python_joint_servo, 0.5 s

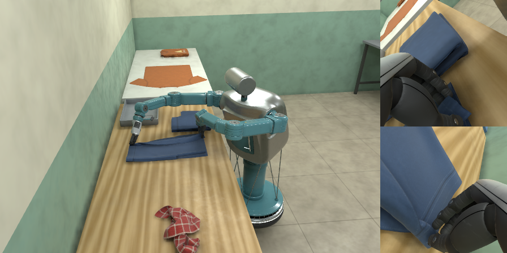R joints 107 49 -80 62 93 -56 -48, 743 -381 37, 27 -26 -93, 64 77 -3, 7, tips 15 34 125, 21 57 126, 4 56 125. L joints 116 -7 -94 94 116 -48 -31, 338 -192 24, -3 -5 -100, 54 84 -6, 27, tips 15 -23 125, 21 -65 125, 4 -65 125. Torso joints 110. Base. Camera 1515 1158 1018, -55 -69 -46, -77 63 -2
right.servo_j([1.867, 0.858, -1.398, 1.080, 1.626, -0.982, -0.833])
right.gripper.move(0.007)
right.move_thumb(0.015, 0.034, 0.125)
right.move_index(0.021, 0.057, 0.126)
right.move_middle(0.004, 0.056, 0.125)
left.servo_j([2.027, -0.121, -1.644, 1.636, 2.017, -0.842, -0.536])
left.gripper.move(0.027)
left.move_thumb(0.015, -0.023, 0.125)
left.move_index(0.021, -0.065, 0.125)
left.move_middle(0.004, -0.065, 0.125)
torso.move(0.110)
base.move(0.000, 0.000, 0.000)

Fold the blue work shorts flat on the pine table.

right.servo_j([1.857, 0.875, -1.383, 1.094, 1.641, -0.963, -0.839])
right.gripper.move(0.000)
right.move_thumb(0.015, 0.044, 0.125)
right.move_index(0.021, 0.047, 0.125)
right.move_middle(0.004, 0.047, 0.126)
left.servo_j([1.987, -0.139, -1.604, 1.624, 1.958, -0.882, -0.500])
left.gripper.move(0.006)
left.move_thumb(0.015, -0.035, 0.124)
left.move_index(0.021, -0.055, 0.126)
left.move_middle(0.004, -0.055, 0.125)
torso.move(0.109)
